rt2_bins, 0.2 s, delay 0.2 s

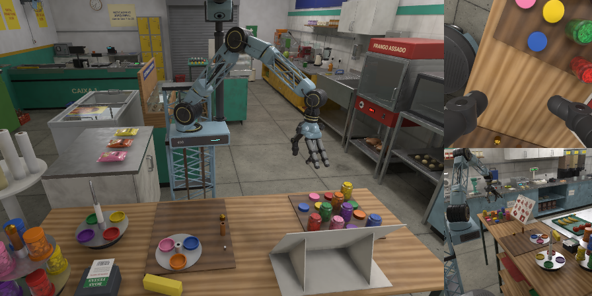R 512 525 299, 3 -10 -99, 95 31 -1, 66, tips 0 -46 176, 30 124 157, 0 44 179, -30 125 157. Base. Camera 1557 -8 899, -89 12 -45, 14 99 0

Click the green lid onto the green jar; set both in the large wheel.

0 124 174 133 133 130 121 143 128 128 128 128 128 128 128 128 128 128 128 128 128 128 128
